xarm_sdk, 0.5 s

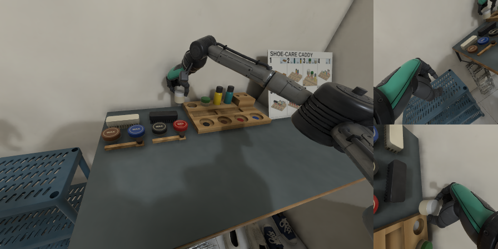R 733 -172 94, 32 -28 -90, 67 75 0, 24, tips 15 19 124, 15 72 125, 6 45 63, -10 43 56, -22 41 51. L 433 328 160, 23 -15 -96, -95 16 -25, 14, tips 15 -26 124, 15 -68 125, 6 -43 74, -10 -40 66, -21 -39 60. Base. Head -17 22. Camera 196 -28 324, 77 -27 -58, -29 -96 7
right.set_servo_cartesian([733.5, -172.3, 94.1, 179.9, 25.4, 138.2])
right.set_gripper_position(217)
right.move_thumb(15.2, 18.9, 124.1)
right.move_index(14.9, 71.6, 125.4)
right.move_middle(6.3, 45.2, 62.6)
right.move_ring(-9.8, 43.1, 55.7)
right.move_little(-21.7, 41.5, 50.7)
left.set_servo_cartesian([432.6, 327.8, 159.6, -165.2, -6.1, -101.4])
left.set_gripper_position(128)
left.move_thumb(15.0, -26.1, 124.3)
left.move_index(15.2, -67.8, 125.4)
left.move_middle(6.4, -43.4, 74.3)
left.move_ring(-10.0, -40.2, 65.9)
left.move_little(-21.2, -38.9, 59.6)
base.move(0.0, 0.0, 0.0)
head.move(-17.1, 22.1)

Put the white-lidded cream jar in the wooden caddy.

right.set_servo_cartesian([733.2, -222.0, 86.1, 180.2, 25.1, 135.3])
right.set_gripper_position(79)
right.move_thumb(16.0, 34.1, 121.3)
right.move_index(16.7, 56.8, 122.3)
right.move_middle(6.3, 44.5, 63.4)
right.move_ring(-10.0, 42.5, 55.9)
right.move_little(-21.1, 40.7, 51.4)
left.set_servo_cartesian([432.4, 328.0, 159.6, -165.2, -6.0, -101.4])
left.move_thumb(15.0, -26.3, 124.2)
left.move_index(15.2, -68.0, 125.2)
left.move_middle(6.4, -43.5, 74.5)
left.move_ring(-10.0, -40.1, 65.9)
left.move_little(-20.9, -38.9, 59.6)
